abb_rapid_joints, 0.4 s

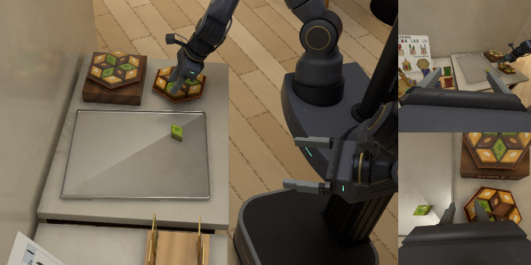R joints 39 33 37 120 85 -36 79, 481 -279 82, 44 -9 -89, -20 -98 0, 45. L joints 44 -12 -1 135 72 63 49, 368 257 304, 77 -57 -29, -59 -80 2, 110. Torso joints 534. Base. Camera 806 818 1104, -25 -63 -73, -95 30 6
T_ROB_R: MoveAbsJ [38.8,33.2,37.2,119.7,84.7,-36.2,79.2], vmax, fine, tool0;
T_ROB_R: g_MoveTo 44.9;
T_ROB_L: MoveAbsJ [43.6,-12.0,-1.3,134.7,72.1,63.1,48.5], vmax, fine, tool0;
T_ROB_L: g_MoveTo 110.0;
Set_torso [533.8];
Set_base [0.0,0.0,0.0];

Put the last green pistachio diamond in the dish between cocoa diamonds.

T_ROB_R: MoveAbsJ [21.5,42.9,38.1,114.8,86.1,-57.1,107.0], vmax, fine, tool0;
T_ROB_L: MoveAbsJ [43.6,-12.0,-1.3,134.6,72.0,63.1,48.6], vmax, fine, tool0;
